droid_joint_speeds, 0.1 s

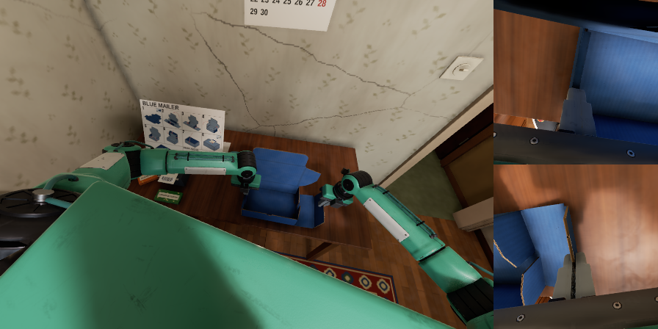R joints 37 32 -62 86 59 -74 32, 539 -144 71, -4 23 -97, 18 -95 -24, 2. L joints 42 39 -77 103 50 -80 74, 463 174 89, 1 0 -100, 19 -98 0, 0. Torso joints 828. Base. Head 22 55. Camera 109 33 831, 54 21 -82, 37 -93 1

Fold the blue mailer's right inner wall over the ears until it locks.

[0.29, -0.22, -0.31, 0.29, -0.50, -0.69, 0.68, 0.97, 0.00, 0.00, 0.00, 0.00, -0.01, 0.00, 0.00, 1.00, 0.003, 0.000, 0.000, 0.00, 0.00, 0.00]
